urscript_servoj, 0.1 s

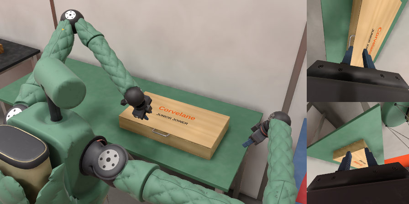R joints 119 91 -114 106 119 -80 -63, 620 -586 210, 12 51 -85, -98 22 0, 40. L joints 124 14 -110 133 77 -76 32, 537 -93 229, 55 2 -84, 84 3 55, 30. Torso joints 601. Base. Camera -532 -788 1172, 70 44 -56, 52 -85 0
servoj([2.0744, 1.5888, -1.9834, 1.8545, 2.0719, -1.3935, -1.1066]) # right
rq_move(161) # right
servoj([2.1666, 0.2437, -1.9231, 2.3214, 1.3445, -1.3246, 0.5667]) # left
rq_move(186) # left
set_torso([0.601])
set_base([0.000, 0.000, 0.0000])

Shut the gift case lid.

servoj([2.1720, 0.2577, -1.9151, 2.3162, 1.3748, -1.3183, 0.5397]) # left
